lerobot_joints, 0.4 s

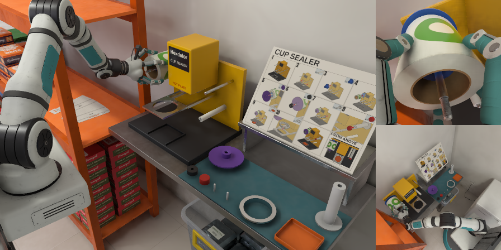R joints -48 45 92 -115 49 -57, 693 447 1051, 96 4 -26, -24 -32 -92, 117, tips 0 -66 147, 62 -20 147, 40 54 147, -39 54 147, -61 -20 147. Torso joints 704. Base. Camera 6 -747 1619, 50 68 -53, 81 -59 0
{"j1.pos": -48.1, "j2.pos": 45.5, "j3.pos": 91.8, "j4.pos": -115.0, "j5.pos": 49.4, "j6.pos": -57.3, "grip.pos": 74, "thumb_x.pos": 0.0, "thumb_y.pos": -66.3, "thumb_z.pos": 146.9, "index_x.pos": 61.8, "index_y.pos": -20.1, "index_z.pos": 146.7, "middle_x.pos": 39.7, "middle_y.pos": 54.0, "middle_z.pos": 146.6, "ring_x.pos": -39.2, "ring_y.pos": 53.6, "ring_z.pos": 146.8, "little_x.pos": -60.9, "little_y.pos": -20.1, "little_z.pos": 147.1, "t1.pos": 704.2, "forward.pos": 0.0, "left.pos": 0.0, "turn_left.pos": 0.0}

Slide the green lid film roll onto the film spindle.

{"j1.pos": -47.3, "j2.pos": 46.6, "j3.pos": 89.9, "j4.pos": -116.0, "j5.pos": 49.0, "j6.pos": -57.3, "grip.pos": 65, "thumb_x.pos": 0.0, "thumb_y.pos": -37.8, "thumb_z.pos": 143.7, "index_x.pos": 19.2, "index_y.pos": -5.7, "index_z.pos": 137.5, "middle_x.pos": 13.3, "middle_y.pos": 17.7, "middle_z.pos": 138.3, "ring_x.pos": -8.3, "ring_y.pos": 21.5, "ring_z.pos": 138.8, "little_x.pos": -20.0, "little_y.pos": -12.0, "little_z.pos": 139.0, "t1.pos": 704.4, "forward.pos": -0.2, "left.pos": -0.1, "turn_left.pos": 0.0}
